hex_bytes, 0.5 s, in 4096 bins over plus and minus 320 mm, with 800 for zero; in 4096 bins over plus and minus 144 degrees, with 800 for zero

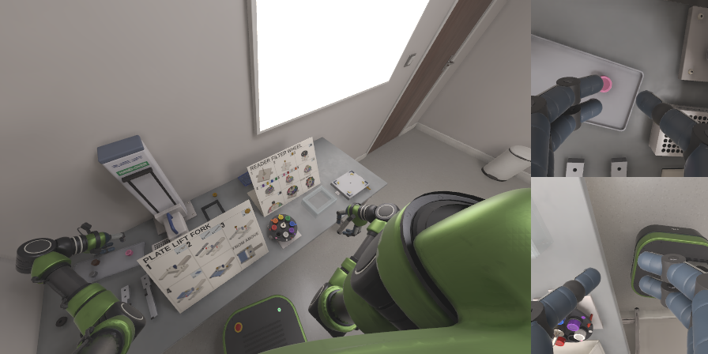R 349 751 342, -15 99 2, 48 9 -87, 32, tips 0 -25 146, 12 24 146, -12 24 146. L -631 753 267, -7 95 31, 82 -12 55, 28, tips 0 23 146, 12 -22 147, -12 -22 146. Base. Camera 1678, 0 77 64, 100 0 0

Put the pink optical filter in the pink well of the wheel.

800800800800800800BE38008008008008008008008008007E07DF8E08457767DEC64800800800800800800800800800800800800
